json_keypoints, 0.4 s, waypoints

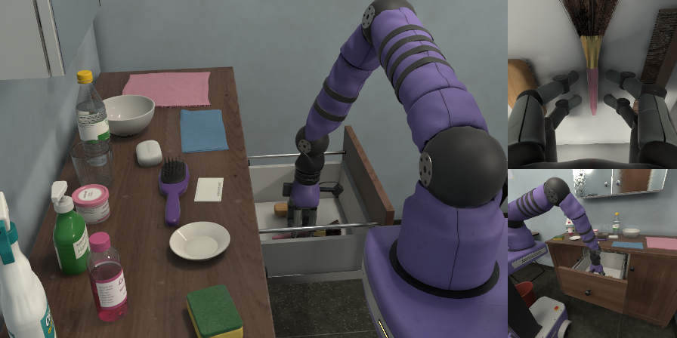R 206 -460 22, 9 1 -100, 1 100 1, 31, tips 18 -23 147, 18 24 147, -18 23 146, -18 -23 146. Camera 406 658 888, -7 -85 -52, -100 9 -1
{"arm": {"points": [195.5, -460.4, 141.9, 206.3, -485.3, 22.3, 206.6, -434.0, 22.6], "thumb": [18.3, -23.5, 146.7], "index": [18.4, 23.9, 147.1], "middle": [-18.4, 22.8, 146.4], "ring": [-18.4, -23.0, 146.5]}}

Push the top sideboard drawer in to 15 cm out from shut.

{"arm": {"points": [190.0, -460.5, 203.8, 200.7, -497.3, 84.1, 201.2, -422.2, 84.6], "thumb": [18.2, -38.1, 146.7], "index": [18.4, 38.2, 147.0], "middle": [-18.4, 37.7, 146.4], "ring": [-18.4, -37.7, 146.5]}}
